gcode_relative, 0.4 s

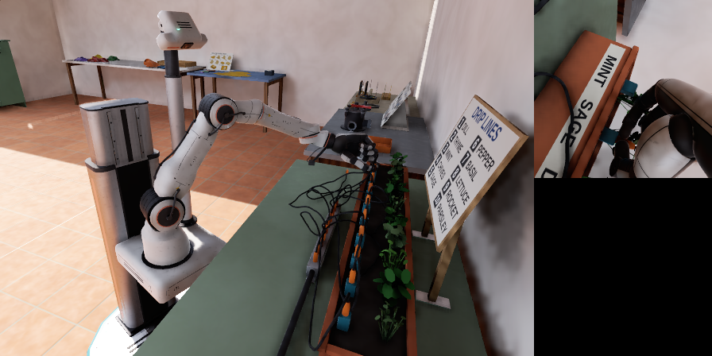R 457 685 947, 94 -12 -32, 12 99 -2, 0, tips 25 54 155, 28 80 157, 9 64 89, -15 61 79, -31 60 72. Base. Camera 882 -432 1420, -60 68 -43, 74 67 3

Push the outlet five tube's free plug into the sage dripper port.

M100 (thumb) -3.6 -13.2 5.8
M100 (index) -0.8 13.1 6.4
